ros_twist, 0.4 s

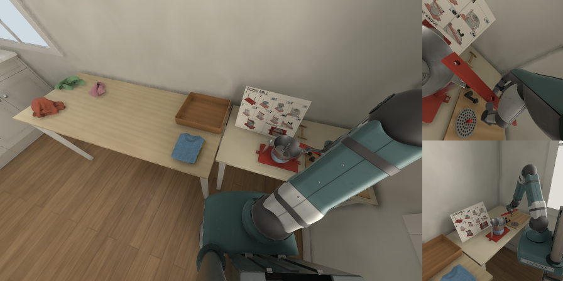R 376 -407 198, -6 -24 -97, 79 -60 10, 12, tips 17 27 107, 18 65 108, 6 44 65. Base. Head 2 56. Camera 11 175 863, 55 2 -83, 3 -100 0

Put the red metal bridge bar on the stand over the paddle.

twist: {linear: {x: 0.101, y: 0.140, z: 0.024}, angular: {x: 0.06, y: -0.11, z: 0.18}}
gripper: {position: 0.000}
thumb: {thumb_x: 0.000, thumb_y: 0.000, thumb_z: 0.000}
index: {index_x: 0.000, index_y: 0.000, index_z: 0.000}
middle: {middle_x: 0.000, middle_y: 0.000, middle_z: 0.000}
cmd_vel: {linear: {x: 0.000, y: 0.000}, angular: {z: 0.000}}
head: {pan: 0.00, tilt: 0.00}
